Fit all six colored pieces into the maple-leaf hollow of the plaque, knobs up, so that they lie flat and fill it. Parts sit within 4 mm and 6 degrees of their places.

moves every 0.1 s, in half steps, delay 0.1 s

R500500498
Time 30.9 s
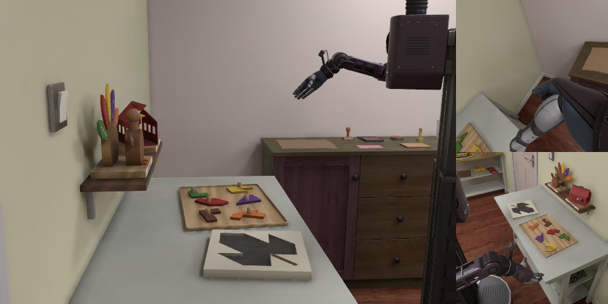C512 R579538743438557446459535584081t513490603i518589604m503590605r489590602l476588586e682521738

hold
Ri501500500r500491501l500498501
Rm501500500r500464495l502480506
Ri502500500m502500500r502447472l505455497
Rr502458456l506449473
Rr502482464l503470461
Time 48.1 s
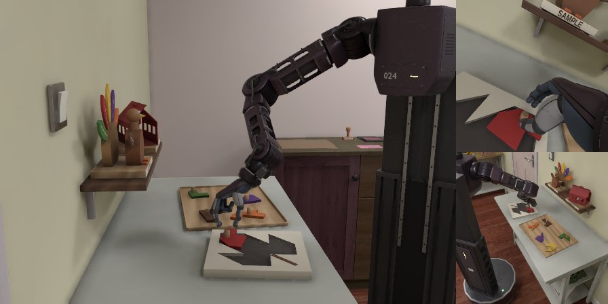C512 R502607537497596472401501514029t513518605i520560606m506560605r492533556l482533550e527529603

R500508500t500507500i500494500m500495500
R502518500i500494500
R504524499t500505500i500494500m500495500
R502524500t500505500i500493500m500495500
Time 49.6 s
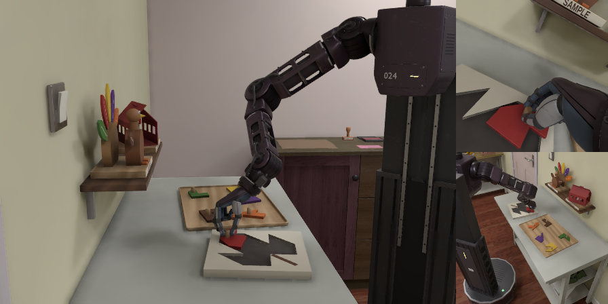C512 R502613537497596472401501514010t513527605i520549606m506550605r492534554l482533548e529532601

R500484500
R500480498498498500500
R499476496496488503500
R497478492494478503500
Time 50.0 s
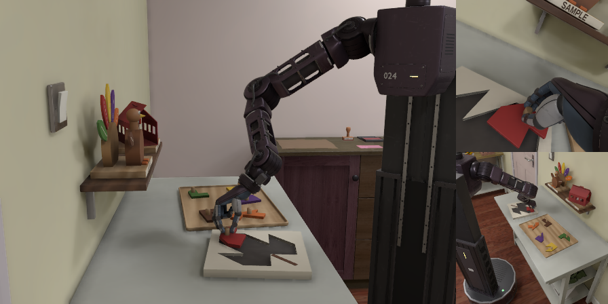C512 R502611537497596472401501514010t512527605i520549606m506551605r492534554l482533548e528531602

R495480491492472503500
R495484491492472501500
R499490492496480501500
hold
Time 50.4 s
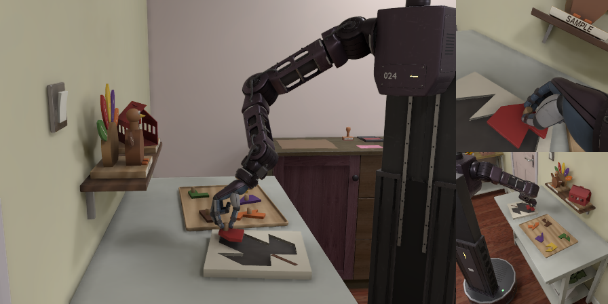C512 R501607535500595468400499498010t512527605i520549606m506551605r492534554l482533548e527528606

hold
hold
R502504500497498496500
R502510500497496492500e495494497
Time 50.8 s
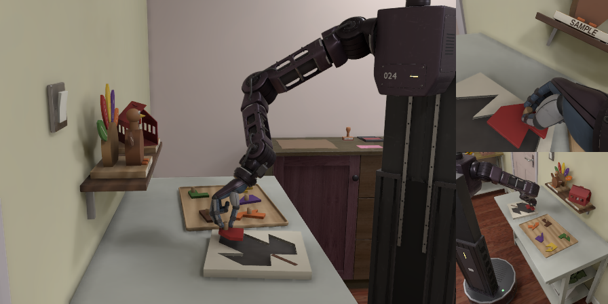C512 R501607535501595468400500494010t512527605i520549606m506551605r492534554l482533548e527527606

R502514500499496490500
R502516498499498492500
R502516500
R502514500500500498500
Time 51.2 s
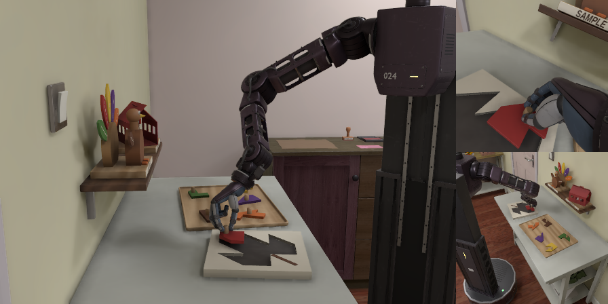C512 R501610535507594466400505492010t512527605i520549606m506551605r492534554l482533548e526527605

R502512500
R502512500
R500512500
R496510501
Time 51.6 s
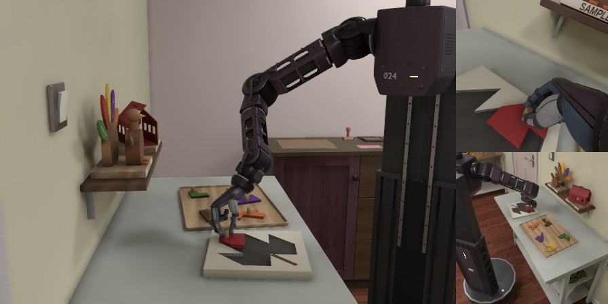C512 R501612535508594466400506492010t512527605i520549606m506551605r492534554l482533548e527528604

R498508500
R500506500
R502504500
hold
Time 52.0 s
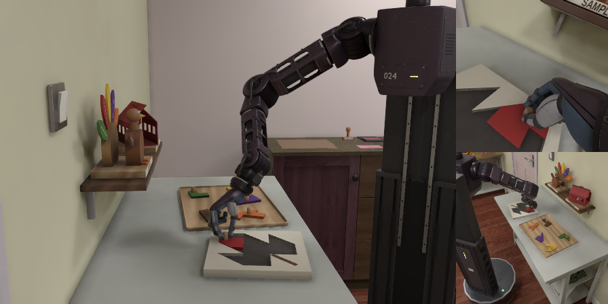C512 R501614535508594466400505492010t512527605i520548606m506550605r492534554l482533548e527529604

hold
R502500500t501502500i500499500
R502498500t500499500i500500501
R502496500t500498500i500502500m500502500
R502490500t500496500i500504500m500505500
R500474500t500491499i500512499m500511500
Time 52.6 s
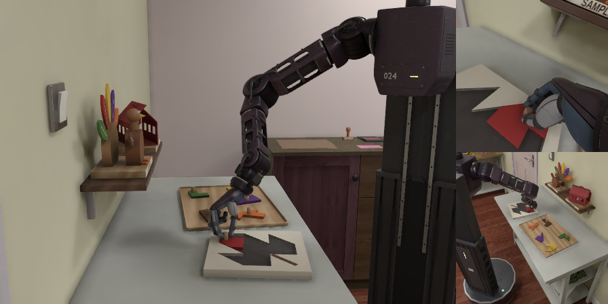C512 R501614535508594466400505492013t512525605i520550606m506551605r492534554l482533548e527529604

R499456504502498500500t500493499m500508500r500500501l500500501
R493450521508490501500i500507499
R486454542517482504500t500499500r500500501l500500501
R478470562525476507500r500500501l500500501
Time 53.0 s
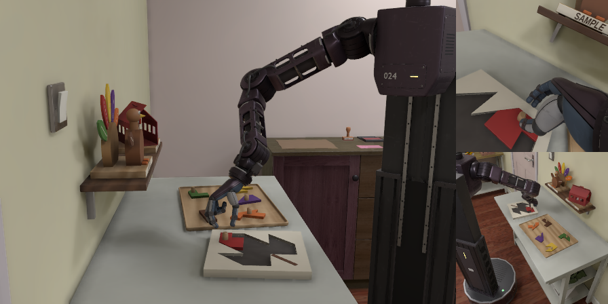C512 R500606537509595470401505489030t512518604i520561605m506560605r492534554l482533549e526525607

R474482572529472508500i500499500
R475494578532468510500
R477498580532468512500
R479498580530468514500e499468533
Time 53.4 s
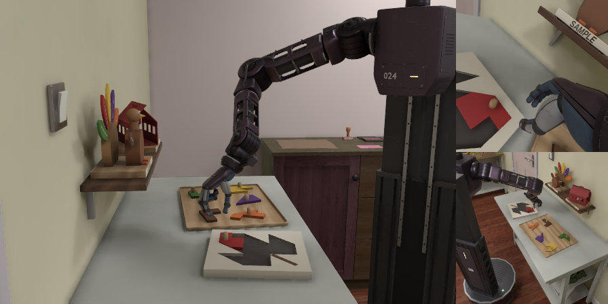C512 R495603552507599489404504471029t512518604i520560605m506560605r492534555l482533550e524517614

R481498581531468516500e501470532
R483498581529468516500e503472534
R485500583529468518500
R487502583527468518500
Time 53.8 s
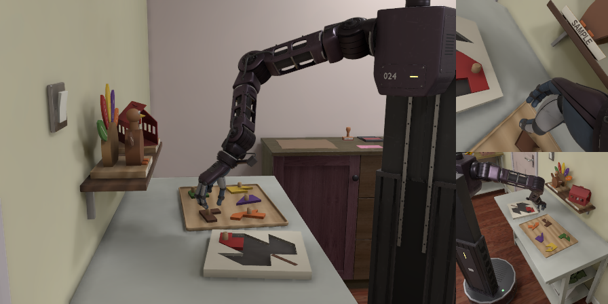C512 R491603568497600509412502453029t512518604i520560605m506560605r492534555l482533550e524512620

R491504580525470519500
R494510574523472519500
R495518563519476518500
R496530545512484512500
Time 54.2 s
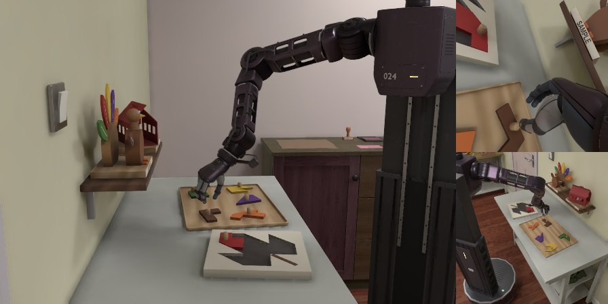C512 R488605583482596523423500437029t512518604i520560605m506560605r492534555l482533550e526509627

R500536526507490507500
R501528510
R500512502502498502500
hold
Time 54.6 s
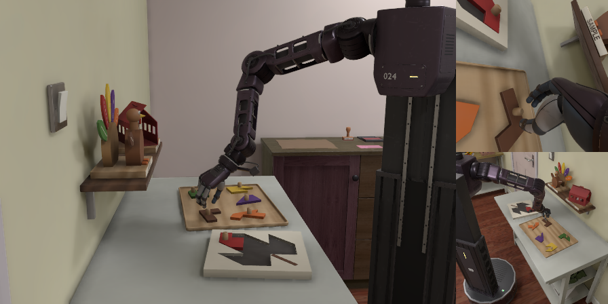C512 R488610588476594525427500432029t512518604i520560605m506560605r492534555l482533550e527512627

hold
hold
R502508500t500505500i500495500m500496500
R502518500
R504526499t500505500i500495500m500496500
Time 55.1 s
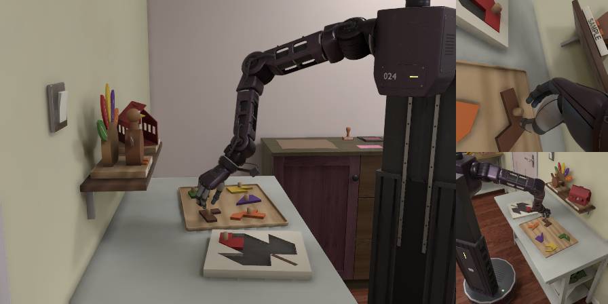C512 R488611588476594526427500432025t512521604i520557605m506558605r492534555l482533550e527512627

R502526498t500504500i500495500m500496500
R502520498t500504500i500495500m500496500
R502514500t500504500i500495500m500496500
R502506500t500504500i500495500m500496500
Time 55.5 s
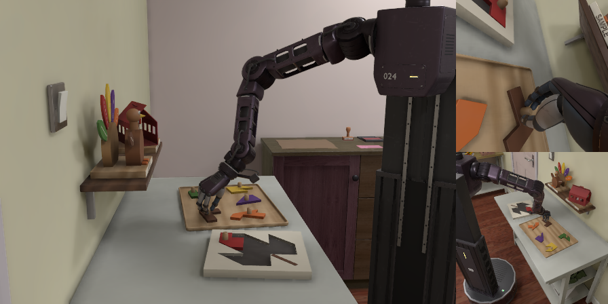C512 R488616588476594526427500432014t513526604i520551605m506553605r492534555l482533550e527516625

R502502498t500504500i500494500m500495500
Rt500499500i500499500m500495500
Rt500503499i499498499m500499500
Rr500500499l500500499
hold
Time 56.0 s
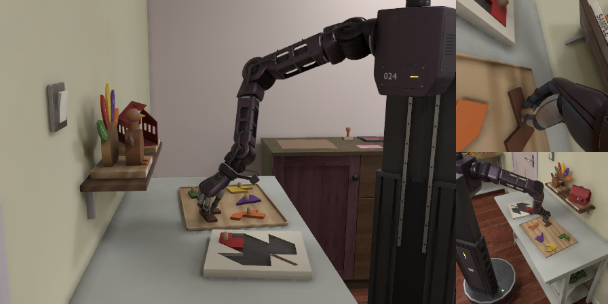C512 R488616588476594526427500432010t512526605i520548605m506550606r492534555l482533550e527516624

Rt501504499r500500498
R502490500l501500499
R502472500
R501446492500498500500
R505424477500492500500
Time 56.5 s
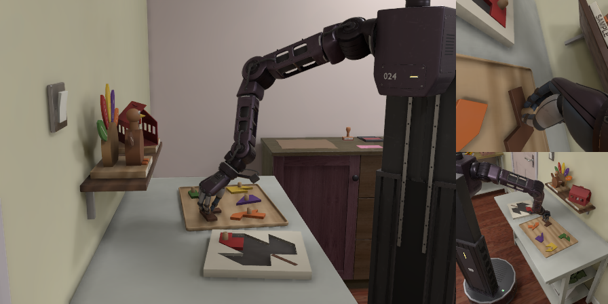C512 R488614588476594526427500432010t513527605i520548606m506551606r492534553l482533549e527515625

R513422452500482500500
R522438424500470500500
R530462401500460500500e487492478
R535484392500456498500e483504462
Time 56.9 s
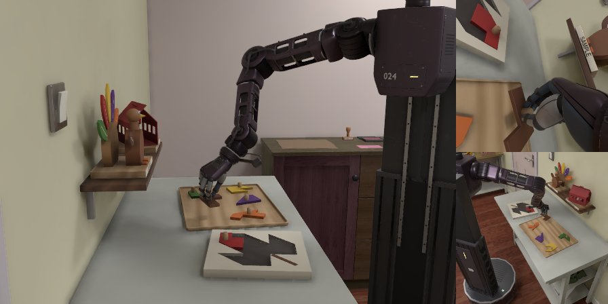C512 R490601580474594523434500425010t513527605i520548606m506551606r492534553l483533548e527508629

R541496391500454498500
R548500394500454498500
R552498398500454498500
R559498401500454498500
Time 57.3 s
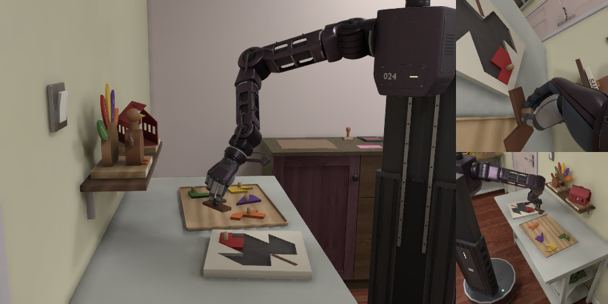C512 R496600560469594515458501409010t513527605i520548606m506551606r492534553l483533548e524509621

R563498402498454498500
R568500408500456498500e488510441
R570500411500456498500e487506437
R575498415500454500500e489502433
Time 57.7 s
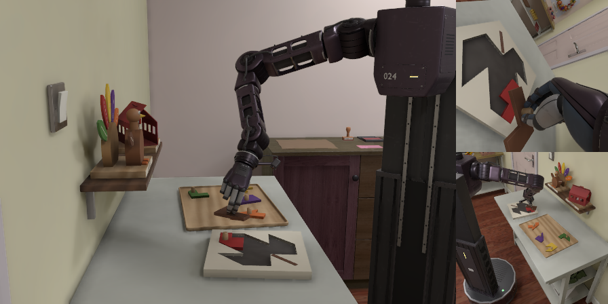C512 R507600542467594505487501401010t513527605i520548606m506551606r492534553l483533548e521512612

R578500420500454498500
R580500426500456498500
R580508434500458498500
R573516445500462500500
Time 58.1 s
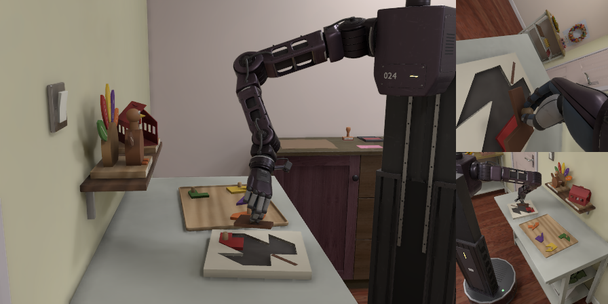C512 R521600526468595496516501401010t513527605i520548606m506551606r492534553l483533548e520513599

R557528460500472500500
R537538477500482500500
R521534489
R508520497
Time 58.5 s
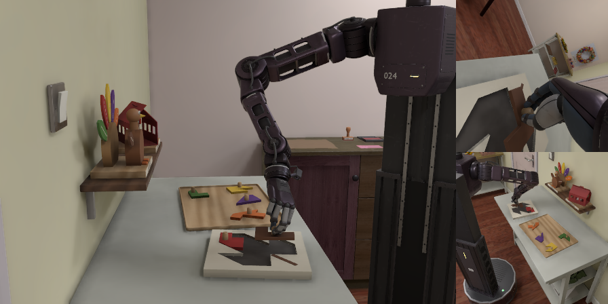C512 R532604517469595489535501406010t513527605i520548606m506551606r492534553l483533548e521517589

R504506499500500500500
R502500500
hold
hold
